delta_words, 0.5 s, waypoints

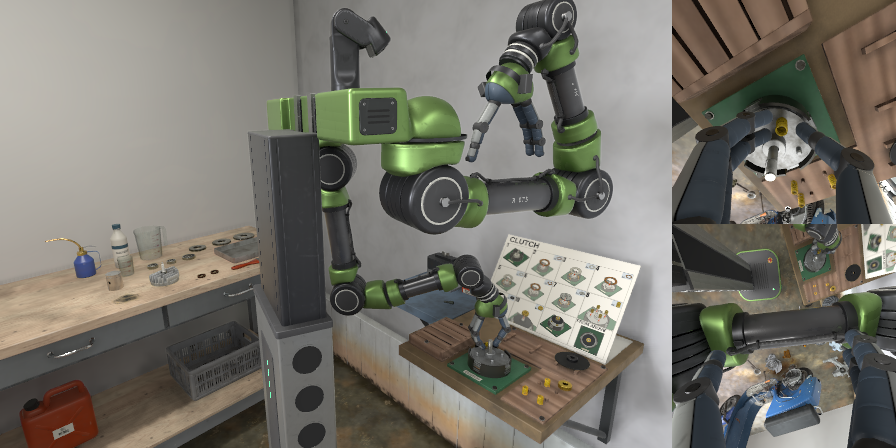R 312 89 783, 0 100 0, 93 0 36, 126, tips 0 -75 146, 12 74 147, -12 74 147. L 420 671 1070, 0 100 0, 100 0 5, 25, tips 0 22 146, 12 -21 147, -12 -21 147. Base. Camera 1576, -1 27 96, 100 4 0

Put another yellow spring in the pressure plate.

R right 0 tipaway 0 L right 3 up 41 near 10 tipaway 0 open 1t500500500i500499500m500499500 B500500500
